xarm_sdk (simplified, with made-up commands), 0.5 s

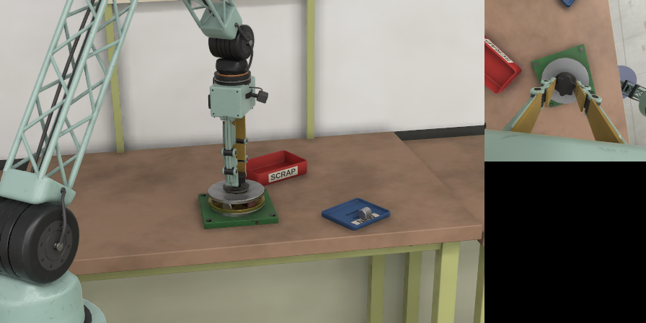R 762 17 108, 0 0 -100, -98 -22 0, 52. Base. Camera -859 -988 871, 80 48 -36, 51 -86 -3
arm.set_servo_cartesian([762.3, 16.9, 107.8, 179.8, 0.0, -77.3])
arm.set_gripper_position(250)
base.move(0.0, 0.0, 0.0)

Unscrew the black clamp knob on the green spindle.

arm.set_servo_cartesian([762.3, 16.9, 107.8, 179.8, 0.0, -30.2])
arm.set_gripper_position(208)
